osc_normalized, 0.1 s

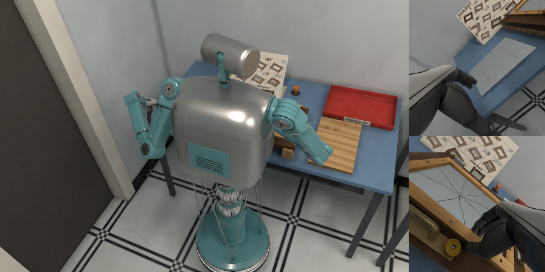R 343 -96 89, 0 9 -100, 100 1 0, 18, tips 15 30 124, 20 63 125, 5 64 126. L 151 490 196, 0 0 -100, -100 0 0, 96, tips 15 12 123, 21 -106 124, 4 -106 125. Base. Camera -904 -436 1401, 60 36 -72, 42 -90 -9

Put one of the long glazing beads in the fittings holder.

[0.000, 0.000, 0.035, 0.005, 0.001, 0.000, 0.92, 0.000, 0.000, 0.000, 0.000, 0.000, 0.000, 0.000, 0.000, 0.000, 0.000, 0.000, 0.000, 0.000, 0.000, 0.000, -1.00, 0.000, 0.000, 0.000, 0.000, 0.000, 0.000, 0.000, 0.000, 0.000, 0.000, 0.000, 0.000]
